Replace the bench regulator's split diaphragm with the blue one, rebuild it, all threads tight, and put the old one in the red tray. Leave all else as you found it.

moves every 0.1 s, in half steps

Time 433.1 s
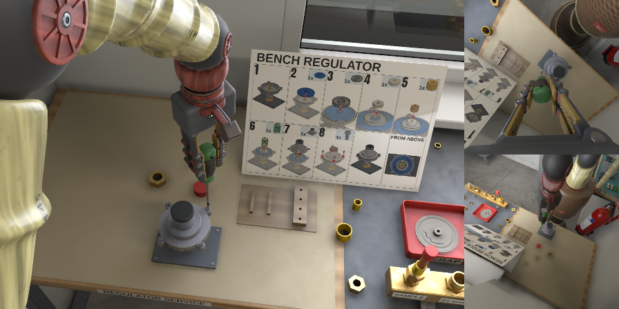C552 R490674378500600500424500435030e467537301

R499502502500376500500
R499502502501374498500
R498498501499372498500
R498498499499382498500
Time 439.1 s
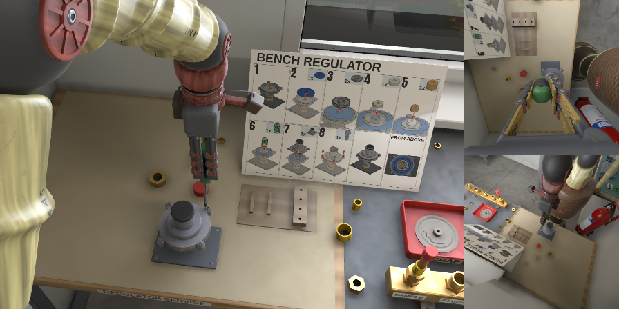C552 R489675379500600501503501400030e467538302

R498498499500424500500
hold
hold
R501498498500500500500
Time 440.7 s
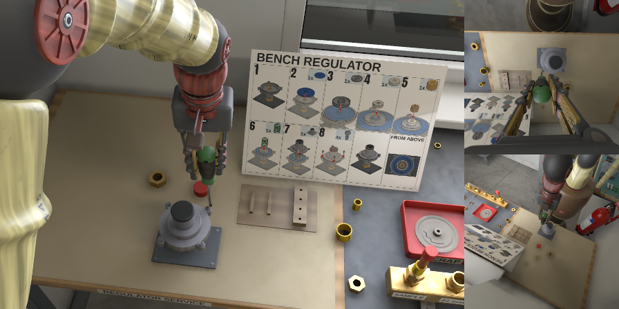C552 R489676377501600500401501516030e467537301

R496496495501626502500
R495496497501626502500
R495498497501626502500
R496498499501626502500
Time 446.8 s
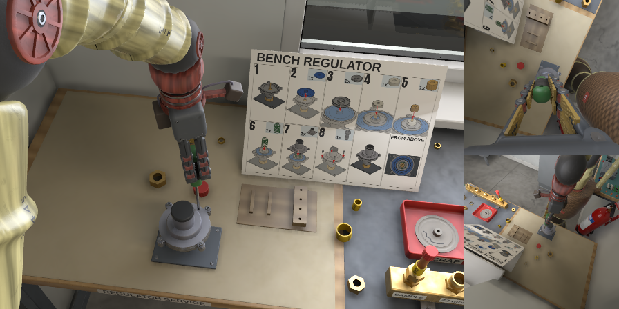C552 R484675377506600500526499404030e464537300

R501504498
R501496498
hold
hold
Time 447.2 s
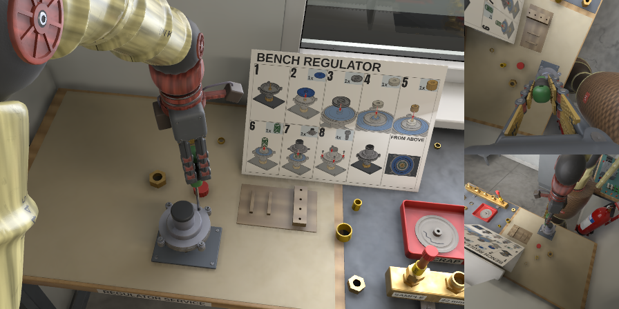C552 R484675377506600501526499404030e464537300

hold
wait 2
R502484499
R504474501
R504474501
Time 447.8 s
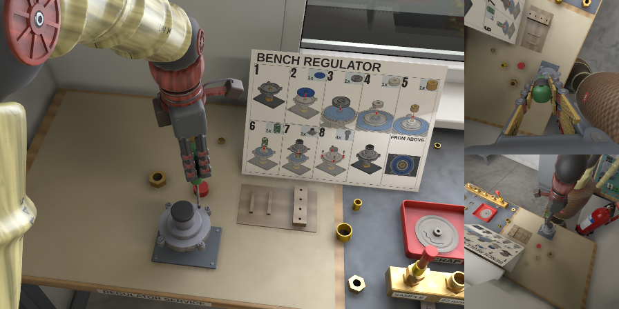C552 R485673378506600501526499404030e464536299

R502486499500496500500
R506492500500476500500
R511496501500452500500
R512496497500438500500
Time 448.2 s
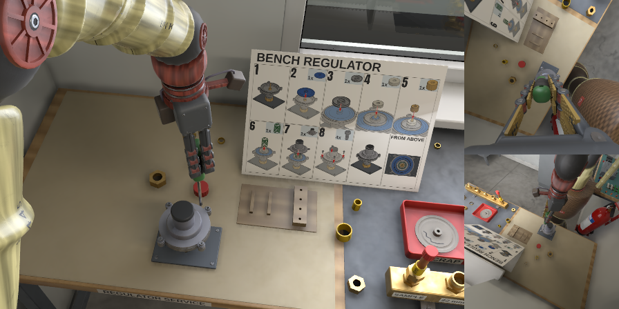C552 R486672378506600501542499409030e464536298

R510496491500436500500
R507496489500436500500
R505496490500442500500
R504496493500462500500
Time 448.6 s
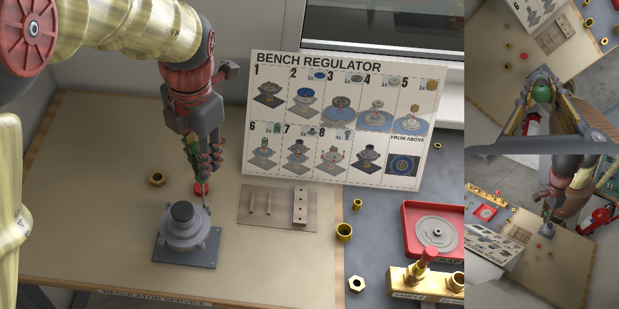C552 R487671377504600503577499436030e465535296

hold
hold
hold
hold
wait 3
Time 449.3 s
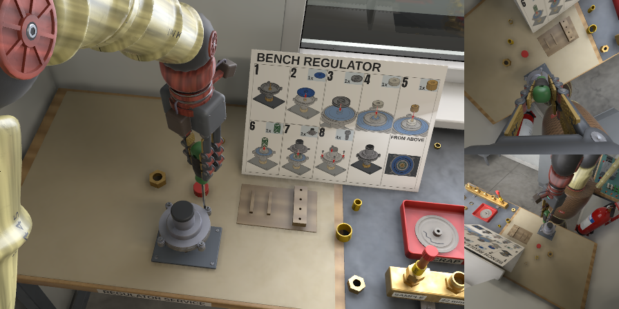C552 R487671376504600504581499441030e465535296

hold
R506502505502498499500e501516504
R509508508
R508510506
R503502503
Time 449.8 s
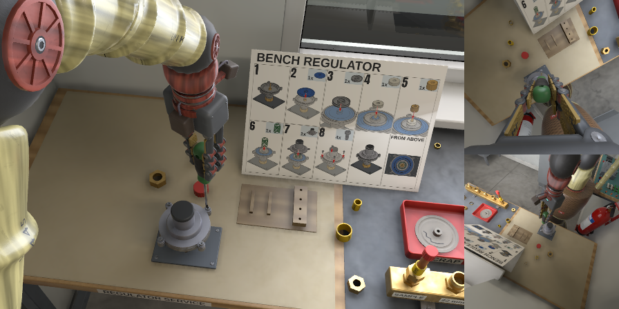C552 R488673378504600504581499442030e465537296

R501504498
R499506496
hold
hold
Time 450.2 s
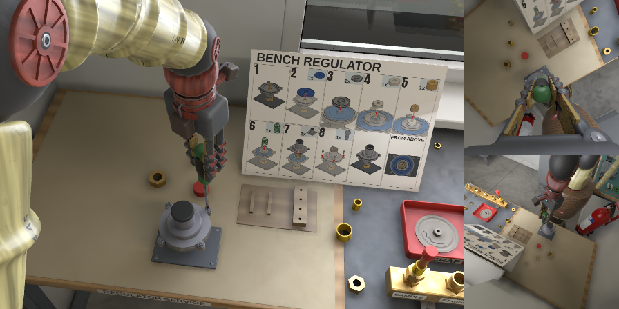C552 R488674378504600505581499442030e465538297

hold
hold
R501500498500548500500
R501502498501596502500
R501502498501620502500
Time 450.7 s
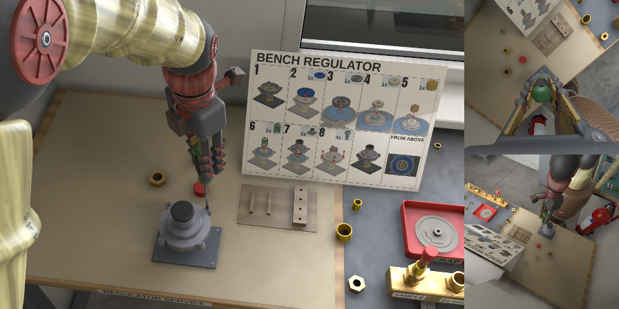C552 R488674378505600503559500419030e465538298

R499502498501622502500
R500502500498622501500
R500502500501622502500
R501502498501622502500
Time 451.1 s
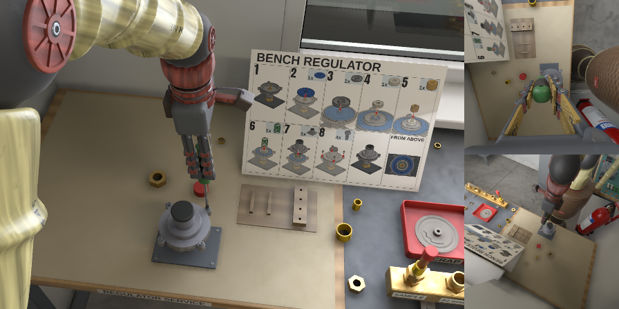C552 R488675378506600498478499402030e465539301

R501500498502622501500
R501500498501622502500
R501500498501622502500
R501500498501622502500
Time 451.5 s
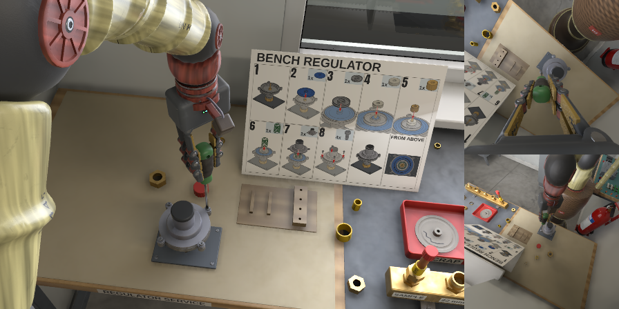C552 R489675378502600494412499453030e467540303

R501500498500622500500
R501500498500622500500
R501500498502622499500
R501500498502622499500
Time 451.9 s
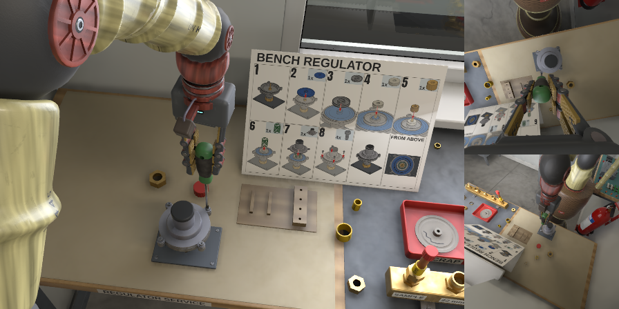C552 R489675378497600495407499536030e468540303

R501500498500622500500
R501500498500622500500
R501500498500622500500
R501500496500622500500
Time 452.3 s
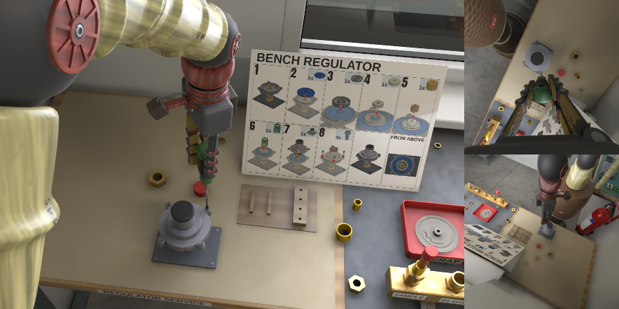C552 R489675378494600498467500594030e468539302

R501500496500622500500
R501500496500622500500
R501500498500622500500
R501500498500622500500
